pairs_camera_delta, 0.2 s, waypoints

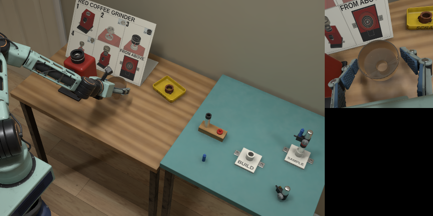R -205 -97 1819, 32 -8 95, 89 36 -27, 106. Base. Camera 2177, 4 -65 -76

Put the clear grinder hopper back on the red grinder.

position x=+0 y=+2 z=+2 rotation rx=-0.1 ry=+0.0 rz=+0.1 | base forward=+0 left=+0 turn_left=+0.0
